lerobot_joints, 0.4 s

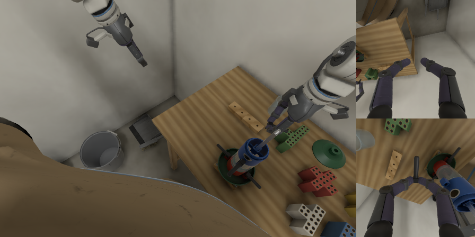R joints 118 14 -126 104 -48 19 2, 388 -126 175, 1 13 -99, -100 4 -1, 6, tips 0 -12 145, 0 11 146. L joints 121 55 -116 114 -63 9 20, 424 301 232, 26 -22 -94, 64 77 0, 21, tips 0 19 146, 0 -19 146. Torso joints 560. Base. Head 23 60. Camera 80 28 592, 46 20 -87, 39 -92 0
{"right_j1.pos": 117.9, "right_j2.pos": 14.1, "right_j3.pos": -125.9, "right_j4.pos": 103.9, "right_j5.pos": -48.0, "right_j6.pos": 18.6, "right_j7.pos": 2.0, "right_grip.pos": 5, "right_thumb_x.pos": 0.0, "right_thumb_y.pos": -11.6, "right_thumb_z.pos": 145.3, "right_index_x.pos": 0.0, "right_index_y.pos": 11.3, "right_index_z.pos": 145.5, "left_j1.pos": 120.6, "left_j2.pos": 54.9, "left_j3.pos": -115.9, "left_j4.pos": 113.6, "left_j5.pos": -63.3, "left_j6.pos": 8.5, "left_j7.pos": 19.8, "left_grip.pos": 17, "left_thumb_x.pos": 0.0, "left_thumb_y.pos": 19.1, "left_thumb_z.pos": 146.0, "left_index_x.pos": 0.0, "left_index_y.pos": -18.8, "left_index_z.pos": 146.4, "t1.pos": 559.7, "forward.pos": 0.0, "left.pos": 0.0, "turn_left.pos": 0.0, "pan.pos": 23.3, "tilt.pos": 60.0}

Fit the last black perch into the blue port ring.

{"right_j1.pos": 126.4, "right_j2.pos": 10.4, "right_j3.pos": -128.5, "right_j4.pos": 109.2, "right_j5.pos": -43.6, "right_j6.pos": 28.1, "right_j7.pos": -36.9, "right_grip.pos": 0, "right_thumb_x.pos": 0.0, "right_thumb_y.pos": 1.3, "right_thumb_z.pos": 139.3, "right_index_x.pos": 0.0, "right_index_y.pos": -8.4, "right_index_z.pos": 136.4, "left_j1.pos": 120.7, "left_j2.pos": 54.9, "left_j3.pos": -115.9, "left_j4.pos": 113.6, "left_j5.pos": -63.3, "left_j6.pos": 8.6, "left_j7.pos": 19.9, "left_grip.pos": 17, "left_thumb_x.pos": 0.0, "left_thumb_y.pos": 18.7, "left_thumb_z.pos": 146.1, "left_index_x.pos": 0.0, "left_index_y.pos": -19.5, "left_index_z.pos": 146.4, "t1.pos": 559.2, "forward.pos": 0.0, "left.pos": 0.0, "turn_left.pos": 0.0, "pan.pos": 23.2, "tilt.pos": 60.0}
